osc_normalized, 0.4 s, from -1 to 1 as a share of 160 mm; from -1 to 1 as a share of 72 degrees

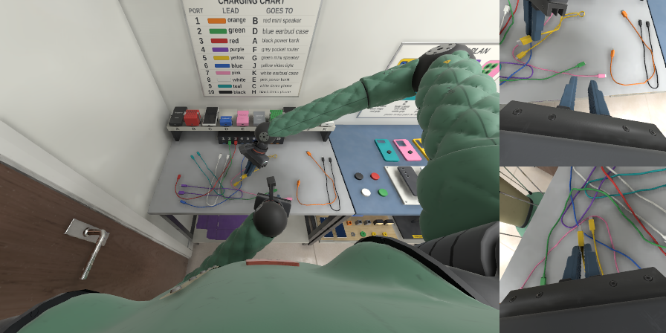R 568 -79 878, -25 39 -89, 84 54 0, 8. L 401 -151 945, 61 -28 -74, -41 -91 1, 21. Base. Head -9 54. Camera 132 -15 1549, 57 -9 -82, -16 -99 0

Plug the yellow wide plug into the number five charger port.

[0.108, -0.123, 0.561, -0.059, -0.041, 0.035, 1.00, 0.000, 0.000, 0.000, 0.000, 0.000, 0.000, 0.62, 0.000, 0.000, 0.000, 0.000, 0.000]
